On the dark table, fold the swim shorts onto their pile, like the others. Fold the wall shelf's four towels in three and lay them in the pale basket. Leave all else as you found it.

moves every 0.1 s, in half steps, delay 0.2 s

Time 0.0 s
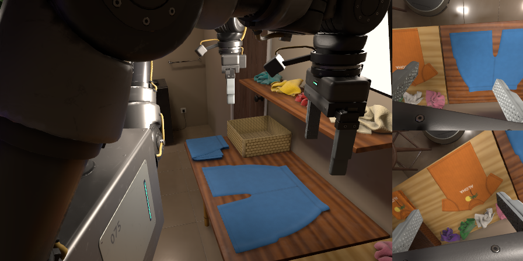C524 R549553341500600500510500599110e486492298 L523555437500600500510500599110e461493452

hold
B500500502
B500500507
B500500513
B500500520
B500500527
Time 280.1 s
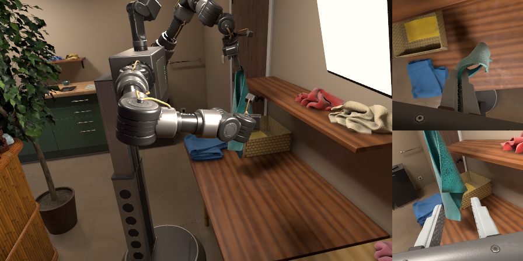C524 R543586477526520595597500474040e461553394 L547556549529593522481528406003e497476588

hold
hold
hold
hold
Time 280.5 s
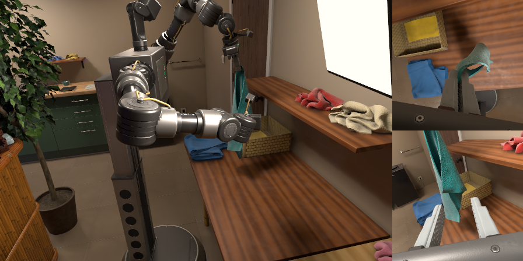C524 R543586476526520595597500474040e461553394 L548556549529593522481528406003e497476588

hold
hold
hold
hold
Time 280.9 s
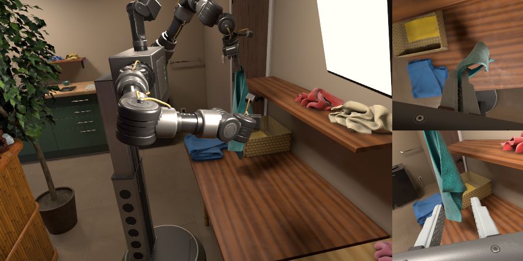C524 R543586476526520595597500474040e461553394 L548556549529593522481528406003e497476588

hold
hold
hold
hold
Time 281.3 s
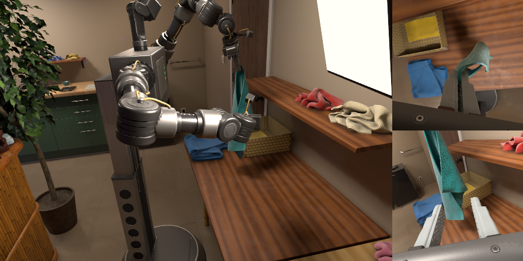C524 R543586476526520595597500474040e461553394 L548556549529593522481528406003e497476588

hold
hold
hold
hold
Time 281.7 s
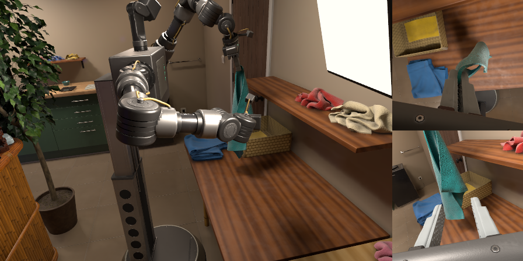C524 R543586476526520595597500474040e461553394 L548556549529593522481528406003e497476588

hold
hold
hold
hold
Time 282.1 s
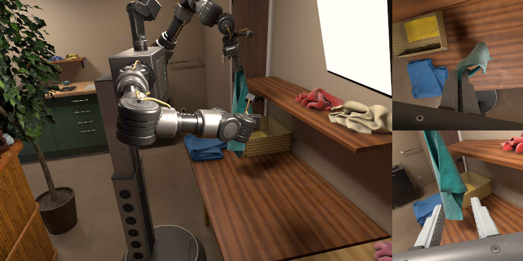C524 R543586476526520595597500474040e461553394 L548556549529593522481528406003e497476588

hold
hold
hold
hold
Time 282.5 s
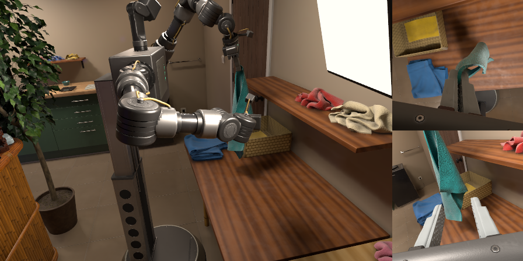C524 R543586476526520595597500474040e461553394 L548556549529593522481528406003e497476588

hold
hold
hold
hold
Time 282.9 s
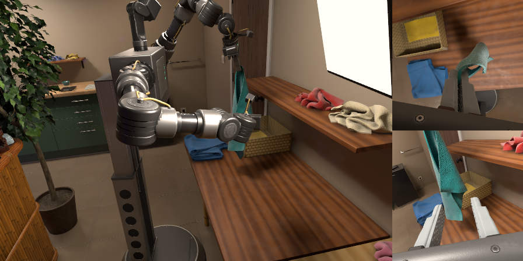C524 R543586476526520595597500474040e461553394 L548556549529593522481528406003e497476588

hold
hold
hold
hold
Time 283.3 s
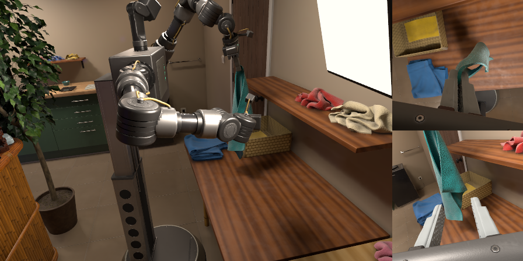C524 R543586476526520595597500474040e461553394 L548556549529593522481528406003e497476588

hold
hold
hold
R495510522502504499500 L500500504498490501500
R493518544504510498500 L501500506496480502500
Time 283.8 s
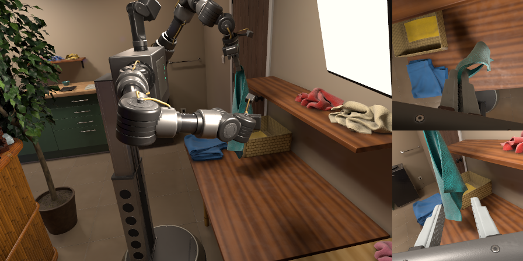C524 R543586476526520595597500474040e461553394 L548556549529593522481528406003e497476588

R489524555505514497500 L499500507496476500500
R489524555507514496500 L499500507496474500500
R489524555507514496500 L499500507496474500500e499502494
R489522555505514497503 L499500507496474502500
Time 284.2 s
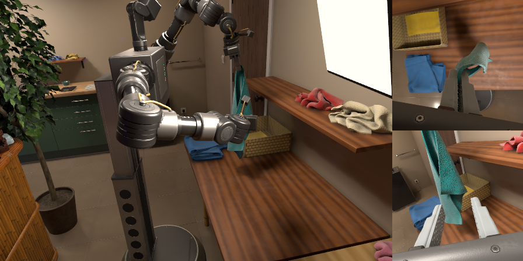C524 R542589483531518593595500469040e462555394 L548556550526594523490527404003e498477588

R488522553505514497500 L499498507497474499500
R488524553505514497500 L499500507497474499500
R488524553507514496500e526526512 L499500507496476500500e501502497
R489522555507514496500 L499500507496476500500
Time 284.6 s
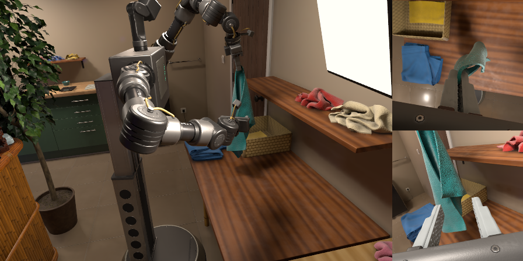C524 R540594494540513591592499460043e464560395 L547556551521594525507524403003e499477587

R489522555505516497500 L499498507496474500500e496500497
R489524555505516497500 L499500507496474500500
R488524553505514497500 L498500505496474500500e498498496
R488524553507514496500 L499500507496474502500
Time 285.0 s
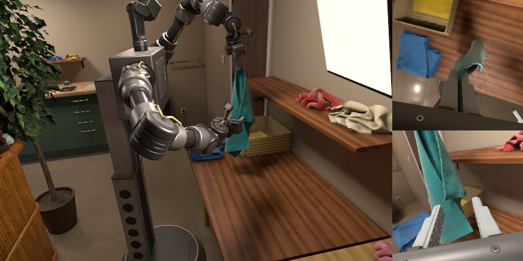C524 R538599505549509587587499451043e470566398 L547556553517595526524521405003e499478586

R490524552507514496500 L499498507496474502500e496498497
R488524553505514497500 L499500507496476500500
R488522553504514496500 L499500507497476499500
R489520550505512497500 L498500505496476500500
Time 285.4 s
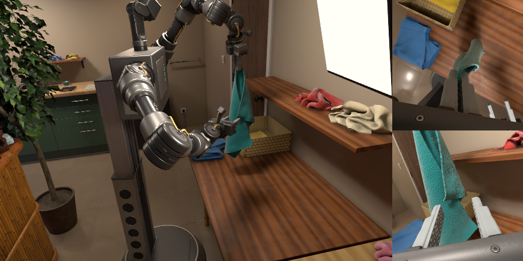C524 R536604515557504582582500442043e477578403 L547556554511596526541519411003e499478586

R492514533504508498500 L499500503498484501500
R497506513502504499500
hold
hold
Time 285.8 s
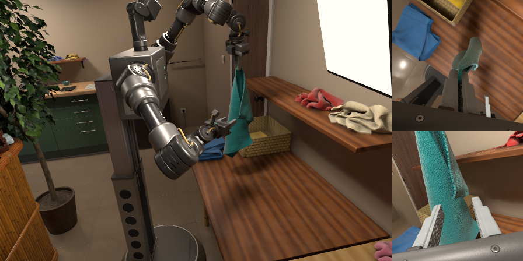C524 R534608524564501577577500436043e481591411 L547556555508597525553517417003e500478587

hold
hold
hold
L500500504
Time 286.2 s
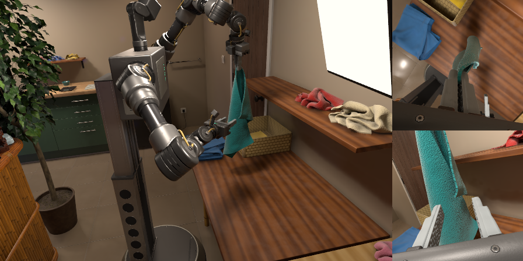C524 R534608524564500577577500436043e481591412 L547556555508596525554517417003e500479586

hold
hold
L498498501
hold
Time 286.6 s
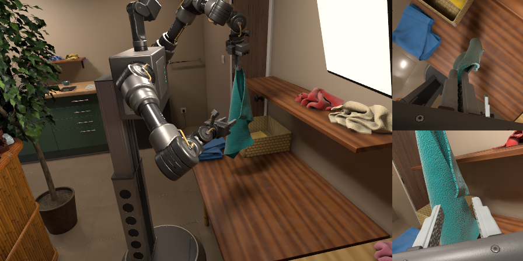C524 R534608525564500577577500436043e481591412 L547556555508597525554517417003e500479587

hold
hold
hold
hold
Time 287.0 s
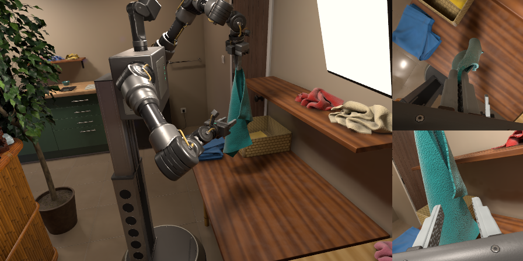C524 R534608524564500577577500436043e481591412 L547556555508596525554517417003e500478587

hold
hold
hold
hold
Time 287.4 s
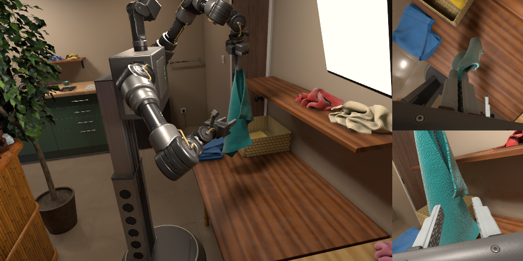C524 R534608524564500577577500436043e481591412 L547556555508596525554517417003e500478587

hold
hold
hold
hold
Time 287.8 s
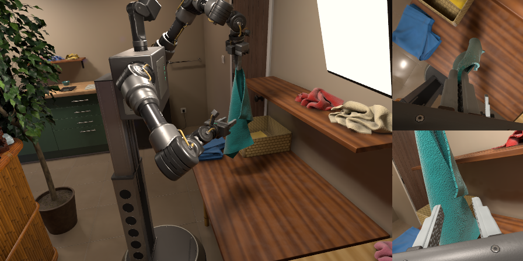C524 R534608524564500577577500436043e481591412 L547556555508596525554517417003e500478587

hold
hold
hold
hold
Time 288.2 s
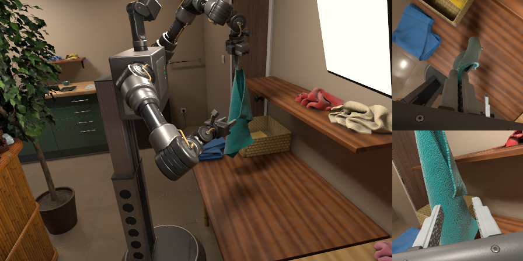C524 R534608524564500577577500436043e481591412 L547556555508596525554517417003e500478587

R509510522504504496497
R517520543509508491500e525560555
R522524554512510488497
R525520550512512488494
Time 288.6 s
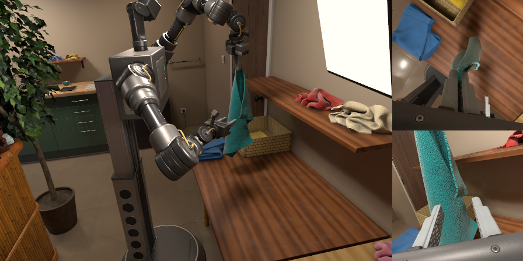C524 R534608526565499576576500435040e481593413 L547556555508596525554517417003e500478587

R525516546513512489500
R522510540513512489500
R522504536509508491500
R525500532506506495500
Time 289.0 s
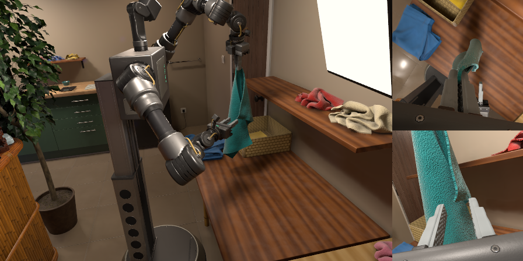C524 R539613536570487571571500430034e485607427 L547556556508596525554517417003e500478587

R527498531 L500500500
R526500530
R527496527
R526492525
